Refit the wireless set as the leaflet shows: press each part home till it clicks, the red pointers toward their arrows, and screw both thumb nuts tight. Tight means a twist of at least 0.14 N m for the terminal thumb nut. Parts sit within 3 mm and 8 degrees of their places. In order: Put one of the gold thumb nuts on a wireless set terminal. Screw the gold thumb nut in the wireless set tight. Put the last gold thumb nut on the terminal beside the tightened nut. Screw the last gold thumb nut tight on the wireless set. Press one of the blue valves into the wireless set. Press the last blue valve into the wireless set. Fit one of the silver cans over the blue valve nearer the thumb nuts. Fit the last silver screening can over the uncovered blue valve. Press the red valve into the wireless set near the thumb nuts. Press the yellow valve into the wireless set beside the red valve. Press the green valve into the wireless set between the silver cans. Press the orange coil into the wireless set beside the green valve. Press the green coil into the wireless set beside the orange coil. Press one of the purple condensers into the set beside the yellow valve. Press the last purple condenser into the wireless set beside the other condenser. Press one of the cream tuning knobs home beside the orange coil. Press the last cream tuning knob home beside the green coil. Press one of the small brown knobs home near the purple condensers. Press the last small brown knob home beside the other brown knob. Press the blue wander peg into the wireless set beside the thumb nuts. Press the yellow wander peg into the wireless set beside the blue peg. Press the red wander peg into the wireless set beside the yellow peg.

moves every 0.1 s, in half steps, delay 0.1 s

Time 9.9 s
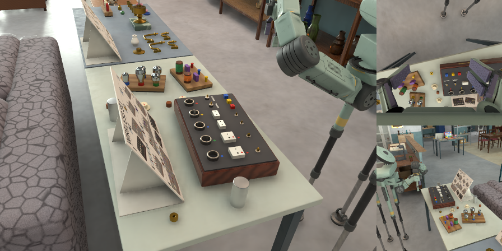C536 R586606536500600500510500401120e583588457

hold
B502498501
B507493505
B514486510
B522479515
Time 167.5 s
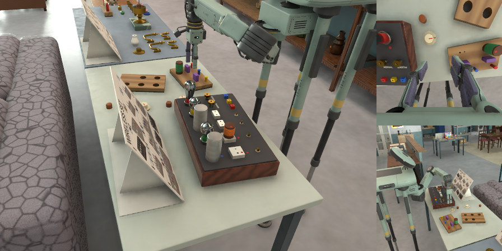C536 R507637557500600499477501597054e547586477

R459518634502494501500e363514588
R459536634504494501500e372530595
R460556630e389530601
R464564615502496501500e411526595
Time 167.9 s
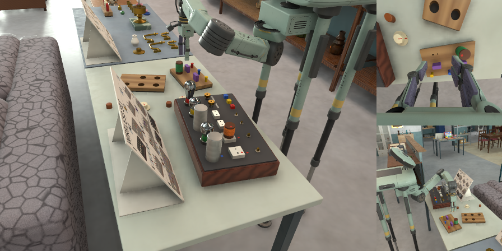C536 R500642582501600500473501596054e526589492

R474554584
R482534553501498502500
R490516524
R496506507
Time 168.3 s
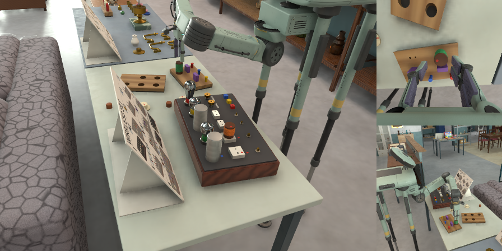C536 R495652597500600499472501596054e512592508

hold
hold
R498510499
R498522499
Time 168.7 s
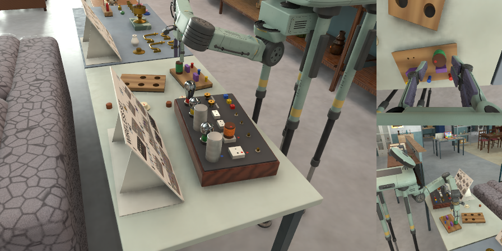C536 R495653597500600500472500596054e512593509

R498542499
R498558499
R498552499
R498536499502498501469
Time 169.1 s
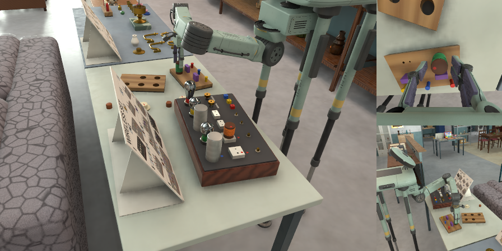C536 R495663597500600500472500596054e510597509

R500516500
R501506498500500500500
hold
R500500500
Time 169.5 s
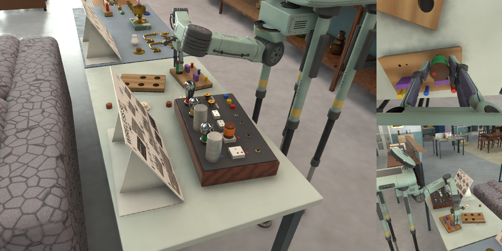C536 R495665597500600500471500596035e510598508

hold
hold
hold
hold
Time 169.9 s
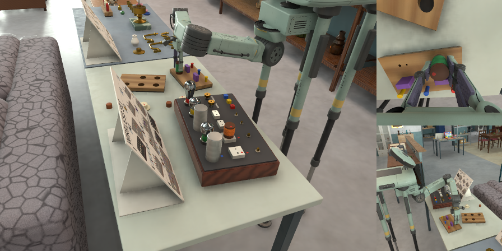C536 R495665597500600500471500596034e510598508

hold
R500478500
R501452498
R501422496
R504398486e521462491
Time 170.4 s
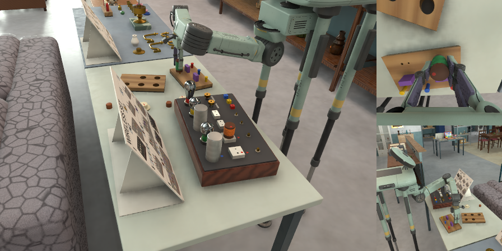C536 R495659597500600500471500596034e512594508

R513388458500502500500e538462466
R524388426e555466442
R531406397500504500500e571480419
R537426375499504498500e585498406
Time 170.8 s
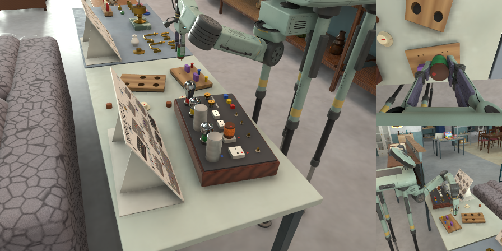C536 R498636586499600501472499596034e523587496

R538462369499504498500e587524405
R539486368499504498500e597532406
R538500369497506497500e617514415
R539502368e640502423
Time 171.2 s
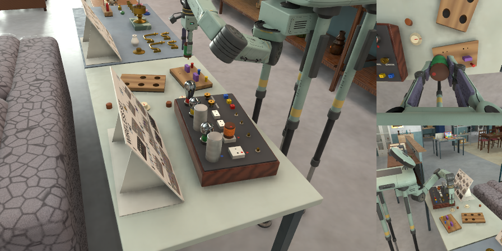C536 R506628559499600501476499597034e544592476

R539500366498504499500e647508435
R541500366498504499500e651508451
R539502368498506499500e657498469
R539502368e656490487
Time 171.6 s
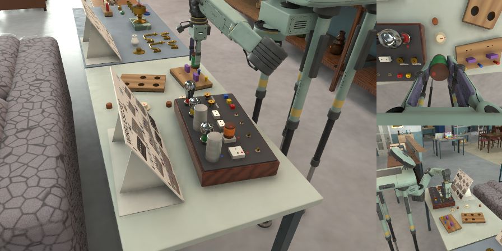C536 R514629532499600501479499598034e576593466

R539502368498504499500e648490502
R541502366498504499500e636496511
R539500368498506499500e617492520
R539500368e596504519
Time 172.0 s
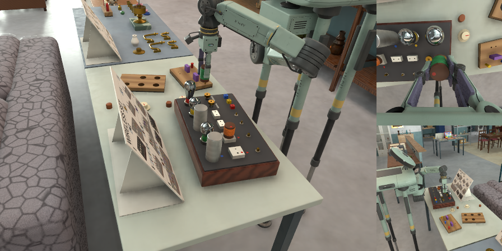C536 R523629504499600501482499598034e604592467

R539500368498504499500e583498524
R540502364498504499500e569502522
R540500364498506499500e555498521
R539502368e542492521
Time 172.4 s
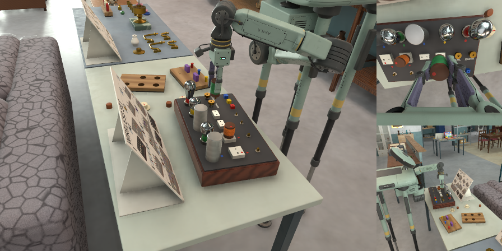C536 R531629477500600501485499599034e619593471

R539502368498504499500e529496514
R541502368496504499500
R538514369498504499500e508510500
R536530379498504499500e503500503
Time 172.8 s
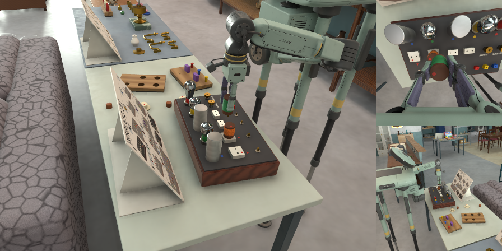C536 R538629453500600501488499599034e622593473

R529556406e506512500
R518574441496502501500
R508572469
R503548490498502499500
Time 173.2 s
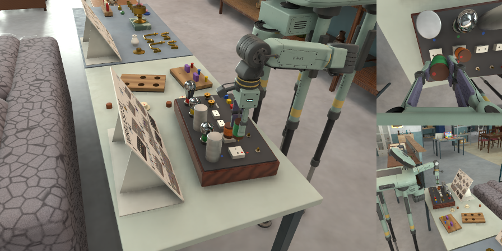C536 R544641433500600501490499600034e624598472

R500524500
hold
hold
hold
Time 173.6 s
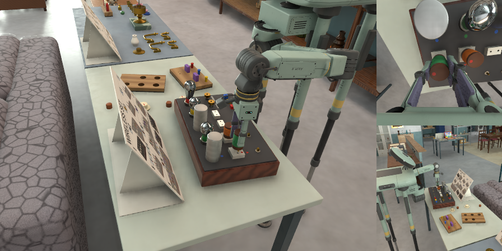C536 R544645433500600500491500600034e624599472

R500502500
R500504500
R500506500
R500508500
R500510500
